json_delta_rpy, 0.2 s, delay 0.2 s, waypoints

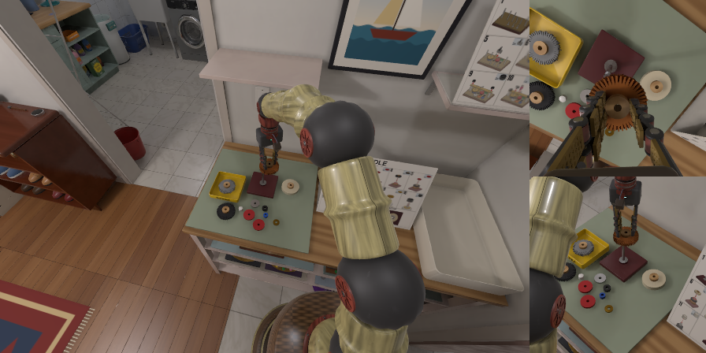R 669 201 1060, -1 -1 -100, 40 -92 1, 32. Camera 53 197 1769, 60 2 -80, 4 -100 0

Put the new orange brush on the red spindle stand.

{"arm": {"position": {"x": 27.7, "y": 28.2, "z": -3.8}, "rotation": {"roll": 0.2, "pitch": -0.3, "yaw": 0.1}, "grip": 0.17}}
